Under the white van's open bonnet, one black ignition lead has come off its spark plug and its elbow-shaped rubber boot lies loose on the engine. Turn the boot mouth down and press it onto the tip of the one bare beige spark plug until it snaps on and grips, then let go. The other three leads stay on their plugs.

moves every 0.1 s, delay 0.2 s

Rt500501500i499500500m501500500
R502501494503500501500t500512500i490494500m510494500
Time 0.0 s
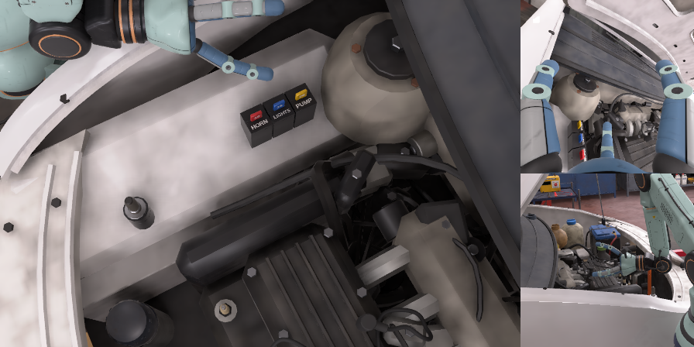C572 R502658354599507507508496400142t500418647i571541647m429541647e450567360

R505503484507499502500
R507505474512499504500t500511499i491495499m509495499
R509507465515499506500t500507499i491495499m509495499
R510507462517499507500t500506500i490495500m510495500
R510508461517500508500t500505500i490494500m510494500
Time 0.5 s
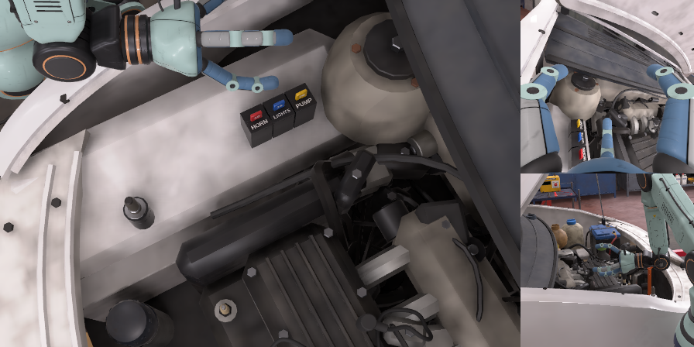C572 R505661343599511511509512401119t500432646i558534647m442534647e447568357

R509508462516501509500t500506500i489494500m511494500
R509508463516501509500t500507500i490494500m510494500
R509509464516502510500t500508500i490494500m510494500
R509509465515504511500t500508500i490494500m510494500
R508509466515505511500t500509500i490494500m510494500
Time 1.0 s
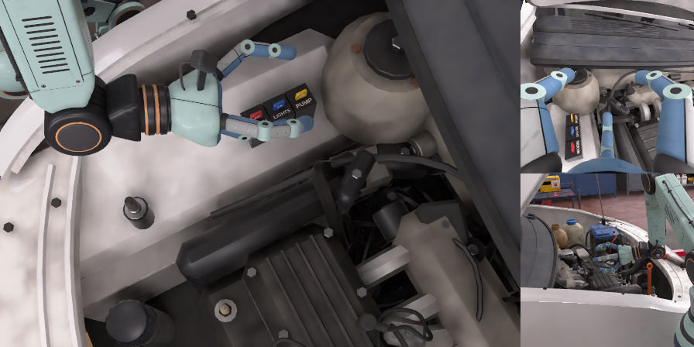C572 R510666323596523516504544410089t500442647i543525647m457525647e445573351

R508509467515506511500t500509500i490494500m510494500
R508509468514507511500t500510500i490494500m510494500
R508509469513508511500t500512500i490494500m510494500
R507509471512508511500t500512500i495497500m504497500
R507509472513509510500t500512500i496498500m504498500
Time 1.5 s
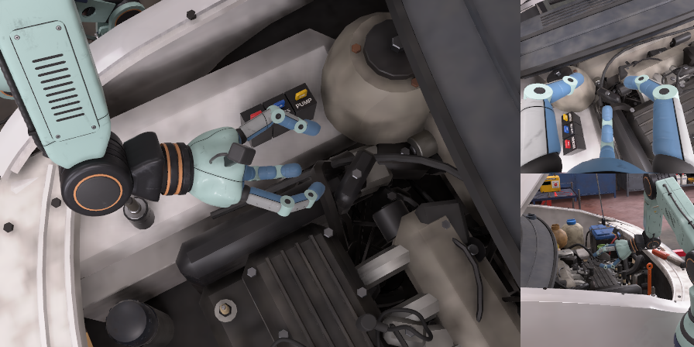C572 R515672305591539515484565426057t500457647i529516647m472516647e444578347

R507509473512510510500t500505500i499499500m501499500
R507510474511511510500t500508498i486492495m515492495
R507509476511512509500t500505500i499499500m501499500
R506509478511513509500t500511497i488493495m512493495
R506509478510514509500t500519493i481489490m519489490
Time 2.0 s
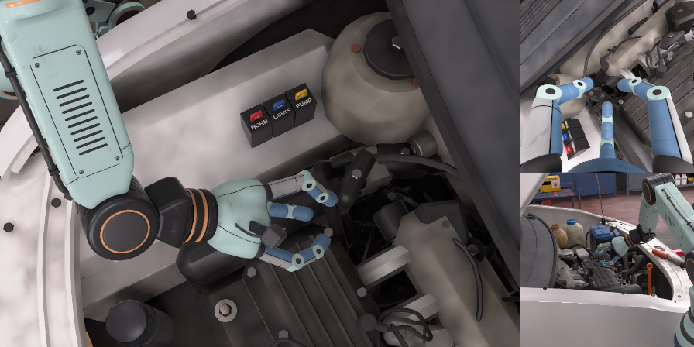C572 R518678290584553509459575448032t500471646i519511645m481511645e445584344

R506510478510514508500t500499501i505503502m495503502
R506509480510515507500
R506509482509515507500
R506510483509515506500
R506509484509516505500
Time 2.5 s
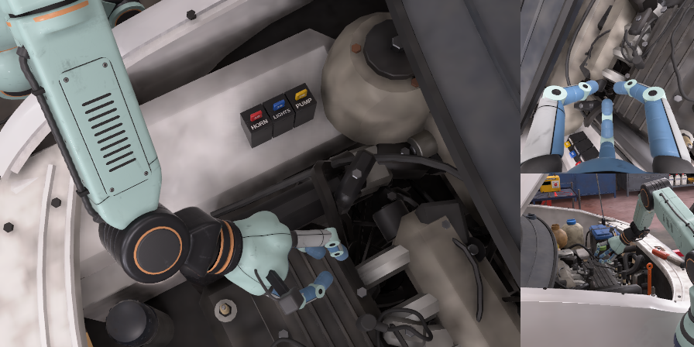C572 R521683278576564500437574477035t500473646i522512646m478512646e448589343

R506509485508516505500
R506509486508516504500
R507509488508517504500
R507509489507517503500
R506509490507517502500
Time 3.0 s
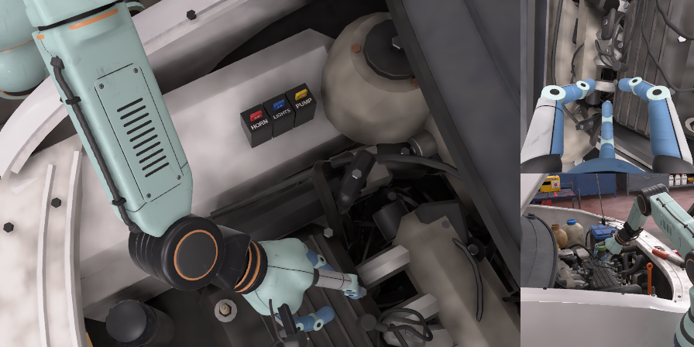C572 R525689270568572489428569510040t500472647i524514647m476514647e451595343

R506509491507518502500
R507509493506518501500
R507508495506517501500
R505507496505514500500
R504505497503511500500
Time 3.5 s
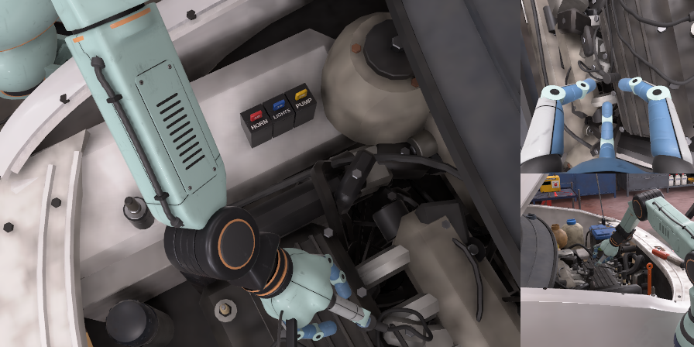C572 R528694265560577477435563541040t500472647i524514647m476514647e455599344

R503503498502507500500
hold
hold
hold
hold
R506507501
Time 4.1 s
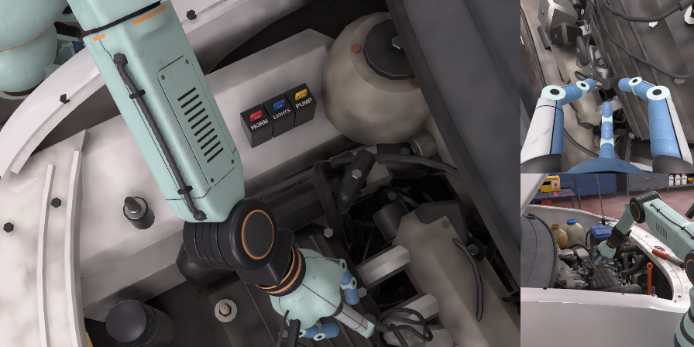C572 R529696264557578474440562550040t500472647i524514647m476514647e456600345

R512515500
R514517499
R513516497
R510513496
R508511497
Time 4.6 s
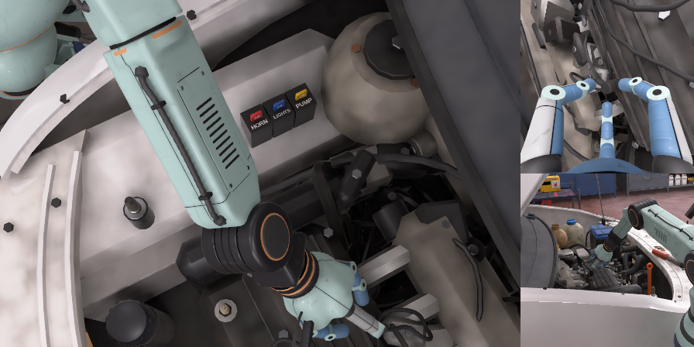C572 R534702264557578474439562550040t500472647i524514647m476514647e458609344

R506507498
hold
hold
Rt500505500i495497500m505497500
hold
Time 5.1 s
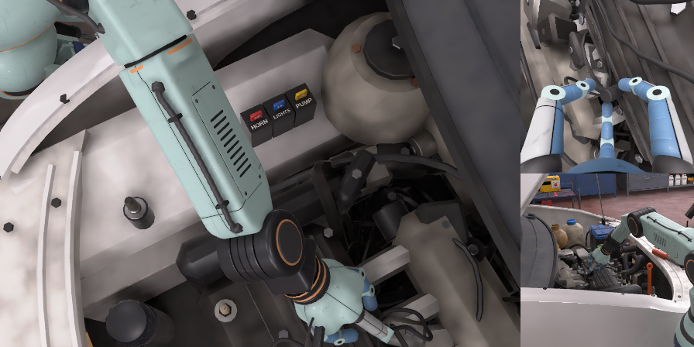C572 R537706263557578474439562550040t500472647i524514647m476514647e459615343

Rt500505500i495497500m505497500
Rt500505500i495497500m505497500
Rt500505500i495497500m505497500
Rt500505500i495497500m505497500
Rt500505500i499500499m501500499
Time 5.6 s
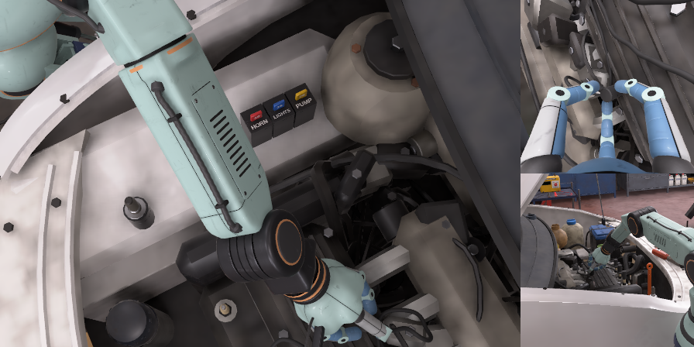C572 R537706263557578474439562550024t500480647i518510647m482510647e459615343

Rt500501500i497499499m503499499
Rt500504498i492496497m508496497
Rt500506496i488494494m512493494
Rt500509495i487493493m513493493
Rt500508496
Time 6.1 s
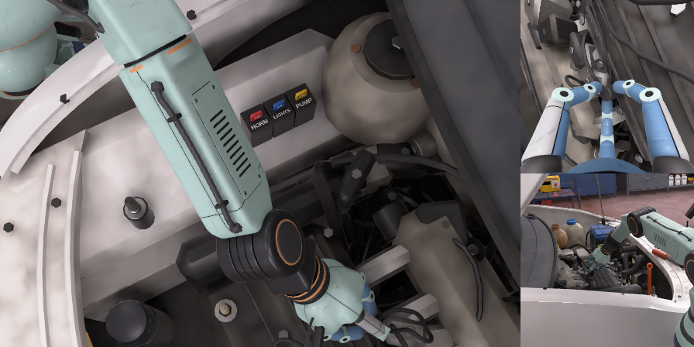C572 R537706263557578474439562550020t500483646i516508647m484508647e459615343

Rt500505498i488496494m513496494
Ri488497495
hold
R498500500
R489495501
R478490502501501500500
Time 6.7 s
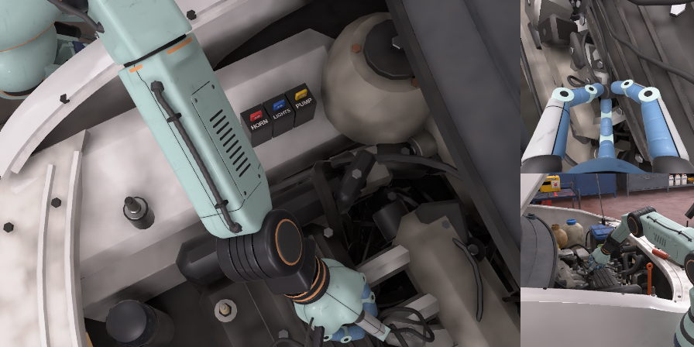C572 R537705263557577473439562550016t500485645i515507646m485507646e459614343

R468487504i488497495
R461488505500501500500t500503499i496497498m504497498
R454492506500501501500m503498499
R448496506500502501500t500498503i503501504m497502504
R446499506
